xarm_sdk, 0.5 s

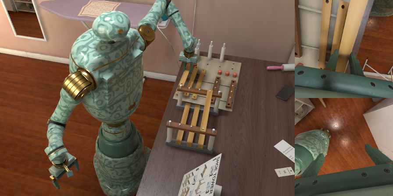R 139 -479 120, 0 0 -100, 0 -100 0, 110. L 194 519 135, 0 0 -100, -96 -29 0, 29. Base. Camera 888 -794 1305, -45 56 -70, 80 60 -3
right.set_servo_cartesian([138.8, -478.7, 120.4, 180.0, 0.0, 0.0])
right.set_gripper_position(850)
left.set_servo_cartesian([193.9, 518.6, 135.1, 179.9, 0.1, -73.0])
left.set_gripper_position(223)
base.move(0.0, 0.0, 0.0)

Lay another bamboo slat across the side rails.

right.set_servo_cartesian([138.9, -478.9, 120.3, 180.0, 0.0, 0.0])
left.set_servo_cartesian([264.0, 441.6, 221.8, 179.8, -0.1, -72.1])
left.set_gripper_position(146)
